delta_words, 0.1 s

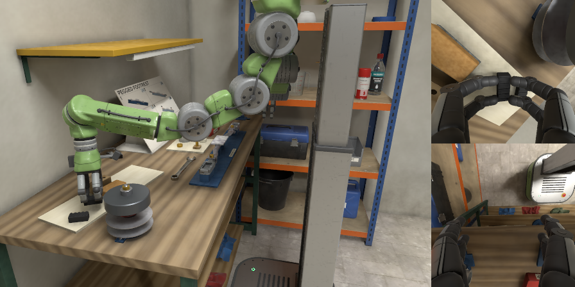R 274 422 1604, 0 100 0, -25 0 -97, 126, tips 18 -74 147, 18 74 147, -18 74 147, -18 -74 147. L -357 463 800, 3 99 -13, 28 -14 -95, 16, tips 18 17 130, 18 -15 130, -18 -16 130, -18 17 131. Base. Camera 505, 0 35 94, 100 1 0

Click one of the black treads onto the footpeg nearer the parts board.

R right 1 tipaway 0i500500500m500500500 L right 23 up 27 away 27 cw 6 tipright 1 close 15t500494496i500510495m500510494r500488493 B500500500
